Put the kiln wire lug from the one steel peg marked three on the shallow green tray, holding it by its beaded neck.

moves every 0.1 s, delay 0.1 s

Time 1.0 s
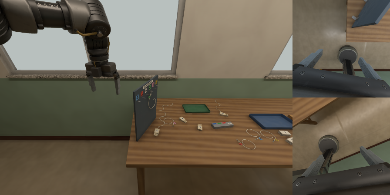C531 R617555268500600500597500478110e620484203 L454566368500600500597500477110e420495314

hold
B500500496
B500500485
B500500470
R502500499 B500500455
R503501498 L504499499 B500500444
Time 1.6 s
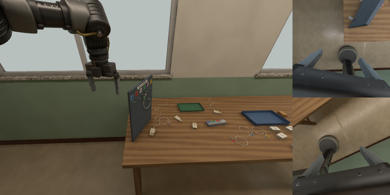C531 R617554268500600500597500478110e621484203 L454566368500600500597500477110e420495314

B500500435
R501500498 B500500430
L500500500 B500500428
B500500428
B500500433
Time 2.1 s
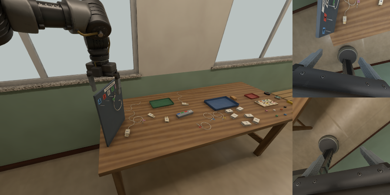C531 R617555268500600500597500478110e620485202 L455566368500600500597500477110e421495314

B500500441
B500500450
B500500463
R498500501 L498500500 B500500478
L497500500
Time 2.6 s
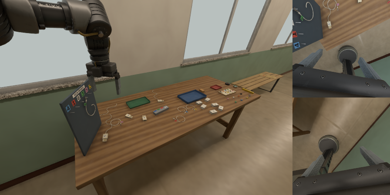C531 R617555268500600501597500478110e620485203 L454566368500600500597500477110e420495315

R498499502 L496500500 B506500500
B515500501
B524500501
B532500500
B541500500
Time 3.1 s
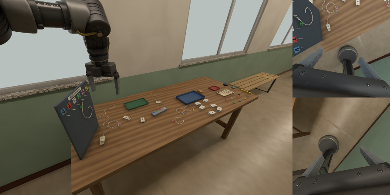C531 R617554268500600501597500478110e620485204 L454566368500600500597500477110e420495315

B548500500
B554500500
R499500501 B559500500
B564500499
B567500499
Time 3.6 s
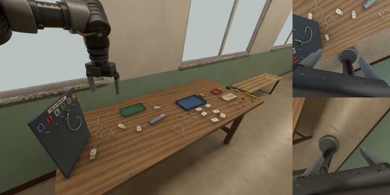C531 R617554268500600501597500478110e620485204 L454566368500600500597500477110e420495315

B569500499
B570500500
B569500500
B568500500
B565500499
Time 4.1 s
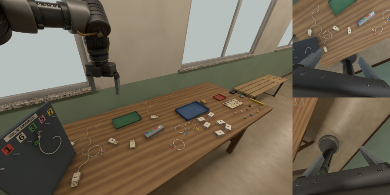C531 R617555268500600500597500478110e620484203 L454566368500600500597500477110e420495314

B560500499
B556500499
B550500500
B542500500
B534500500
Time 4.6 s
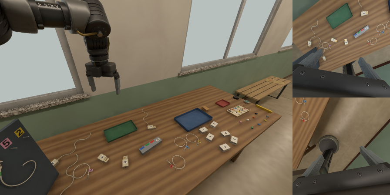C531 R617555268500600500597500478110e620484202 L454567367500600500597500477110e420495313

B526500500
B517500500
hold
B502500503
B500500510
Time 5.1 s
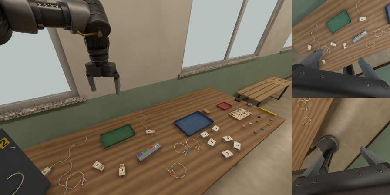C531 R617555268500600500597500478110e620484203 L454566368500600500597500477110e420495314

B500500519
B499500527
R499500503 L498502502 B500500535
R499500502 B500500543
B500500550
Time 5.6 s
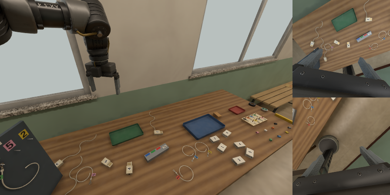C531 R617555268500600500597500478110e620484203 L454567368500600500597500477110e419495314

L499499499 B500500556
R499499500 B500500562
L499500500 B500500567
R499500501 L499500500 B500500572
B500500575
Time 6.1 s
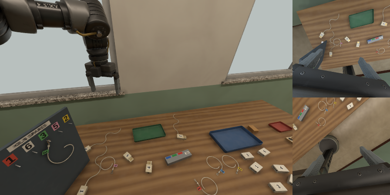C531 R617555269500600500597500478110e620484203 L454566368500600500597500477110e419495314

B500500578
L499500499 B500500581
B500500583
B500500583
B500500582
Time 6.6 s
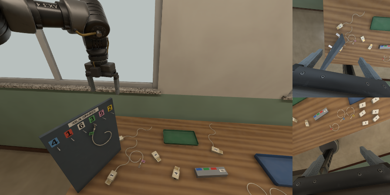C531 R616555269500600500597500478110e620484203 L453566367500600500597500477110e419495314

B500500581
B500500580
B500500574
B500500572
B500500567
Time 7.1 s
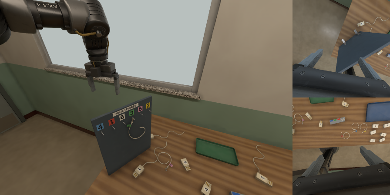C531 R617555269500600500597500478110e620484203 L454566367500600500597500477110e419495314

B500500561
B500500555
B500500549
B500500542
R501500499 L501499500 B500500534
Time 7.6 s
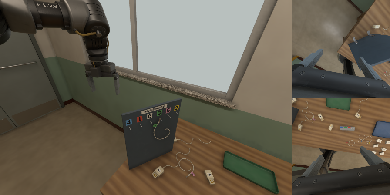C531 R617555269500600500597500478110e620484203 L454566367500600500597500477110e419495314

B500500526
R501500499 L502500500 B500500518
B500500510
R501500498 L502500500
hold
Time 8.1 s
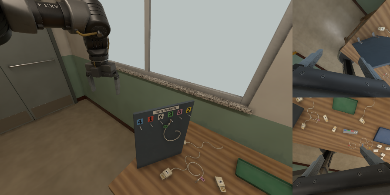C531 R617555268500600500597500478110e620484203 L454566368500600500597500477110e420495314

hold
hold
hold
R502506504502497502497
R505512508505493503500
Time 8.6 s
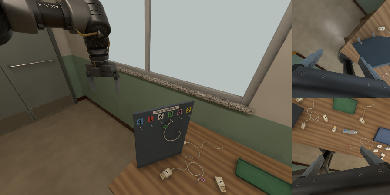C531 R617555269499600501598501479107e621485203 L454566368500600500597500477110e420495314

R508520512507489505496
R509524515509486507491
R507527518511485507500
R505526520512486507495
R502526520513487507500
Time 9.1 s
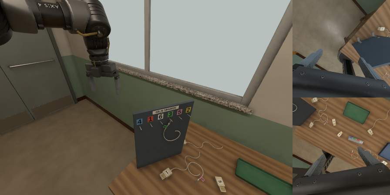C531 R620567277486598516599514503093e636499201 L454566368500600500597500477110e420495314

R499526521514487507495
R496525521515488506500
R495524522515489506496
R493523523515489506500
R491523523515489506495
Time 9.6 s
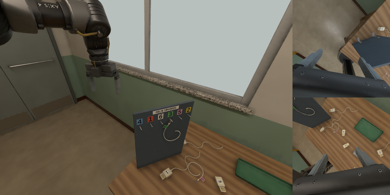C531 R619580288469589535593521529084e649521201 L454566368500600500597500477110e420495314

R488522524516491506500
R487520525517492506495
R485518525518493506500
R483516524518493506496
R481514525518494506500
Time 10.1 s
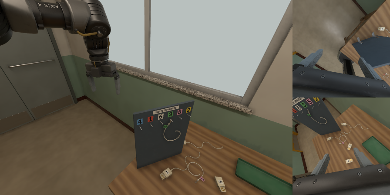C531 R612590301454571553585519549070e657547202 L454566368500600500597500477110e420495314

R479513526518496506495e505555507
R478512526519498507500e502552506
R476509527519499507495e498559508
R476507526519500507500e494562510
R474504526519501507495e489565513
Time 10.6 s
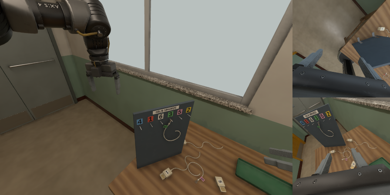C531 R600596314444544570581511557060e657576206 L454566368500600500597500477110e420495314

R474504525518503507500
R473502525518504508496
R471500524517506508500
R471499524516508509495
R470497523514509510500
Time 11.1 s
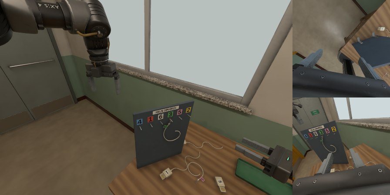C531 R586597327447513584585505553046e646609214 L454567368500600500597500477110e420495314

R468497522513510511496
R465495520511512511500
R462496519508513512500
R457496518504513514500
R453497515500512514500
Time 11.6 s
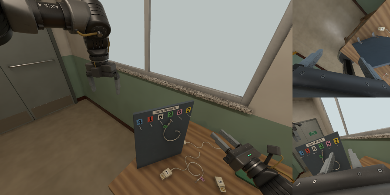C531 R567595338466489593592516536042e613641226 L454566368500600500597500477110e420495314

R449497511496510514500
R446497506493506513500
R445496502491502512500
R446495498491499510500
R456495497492498508500
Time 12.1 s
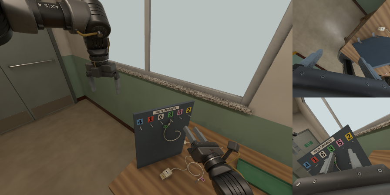C531 R540593341476494597589540524042e567653235 L454567368500600500597500477110e420495314

R467495496494498505500
R482497497497498503500
hold
hold
hold
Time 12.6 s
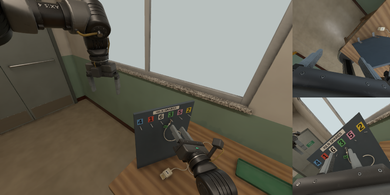C531 R531592339474498596586546524042e554652236 L454567368500600500597500477110e420495314

hold
R497508507499500499488
R496515514
R495519519498499499500
R494518522
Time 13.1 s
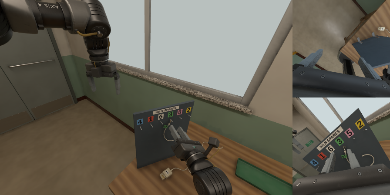C531 R530597344473500596586545524030e554652237 L454567368500600500597500477110e420495314

R494514522498499500500
R494509519
R495504515
R496502512e504498510
R498501509e509499510
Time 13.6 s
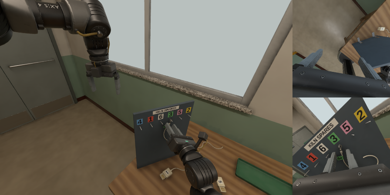C531 R527601354472502596586545524030e554651242 L454567368500600500597500477110e420495314

R499501506e510499507
R500500503e506500504
hold
hold
R500500499500500499470
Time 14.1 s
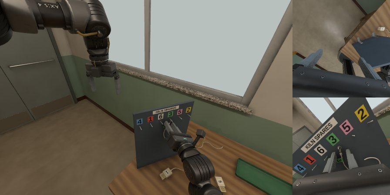C531 R527601355472502596586545524030e556651245 L454566368500600500597500477110e420495314

R500500500
R500500500500500500500
hold
hold
hold
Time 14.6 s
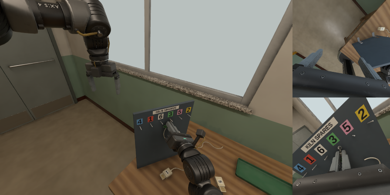C531 R527601355472502596586545524005e556651245 L454566368500600500597500477110e420495314

hold
hold
hold
hold
hold
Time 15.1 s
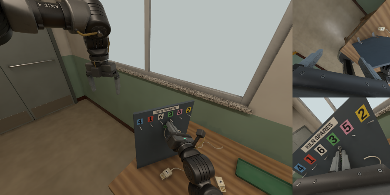C531 R527601355472502596586545524005e556651245 L454566368500600500597500477110e420495314

hold
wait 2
R501499498
R502498496
R503498493
R504497490
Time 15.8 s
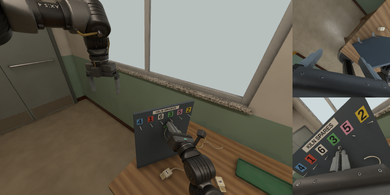C531 R527601354472502596586545524005e557651244 L454566368500600500597500477110e420495314

R505496486
R507497482
R514499479499500499500
R524503478498500498500
R538508482495500497500
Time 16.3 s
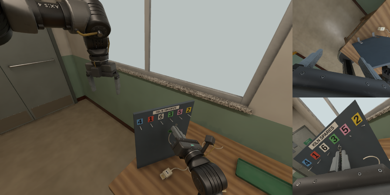C531 R534600345473504596587544523005e566653238 L454566368500600500597500477110e420495314

R548515487492500497500
R555518492490499496500
R556520496489499496500
R556521499488499496500
R554523500487500496500
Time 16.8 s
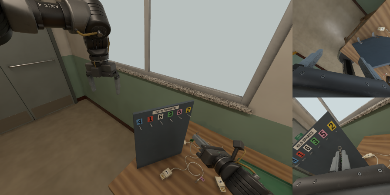C531 R560609341473521594589542517005e618635238 L454566368500600500597500477110e420495314

R554523500487500495500
R554524500486500495500
R555524500485499495500
R555525499484500495500
R554526499483500495500
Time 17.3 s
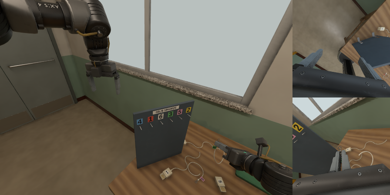C531 R588622341476545586593537507005e644609234 L454566368500600500597500477110e420495314

R553526499483500495500
R553525499482499494500
R552526498481499494500
R550525497480500494500
R547524497480500494500
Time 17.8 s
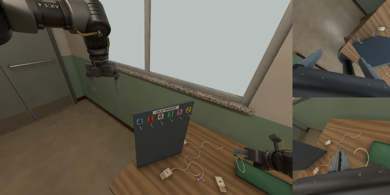C531 R615635340480572566596528498005e650597238 L454566368500600500597500477110e420495314

R542522497480500493500
R538521496480499493500e499479530
R535520496480499494500e498474532
R533518496481500494500e496473534
R529517495481500494500e492475537
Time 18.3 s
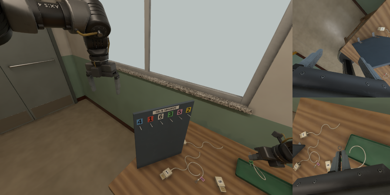C531 R635646338488592537598516491005e649586253 L454566368500600500597500477110e420495314

R526515495481499493500e488474541
R523513495480499493500e482474544
R519511495481500494500e477479546
R514508497484500495500e475483540
R509506498488499496500e478485532
